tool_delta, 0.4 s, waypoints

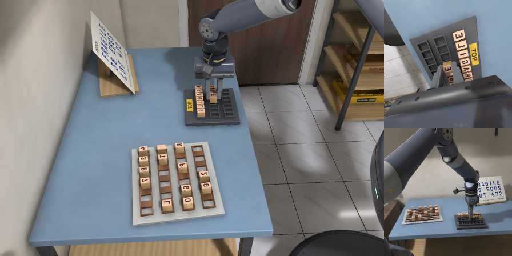R 58 646 873, 0 100 -1, -100 0 -4, 21. Camera 698, -1 67 75, 100 1 0

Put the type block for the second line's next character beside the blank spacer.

R500500510500500500490
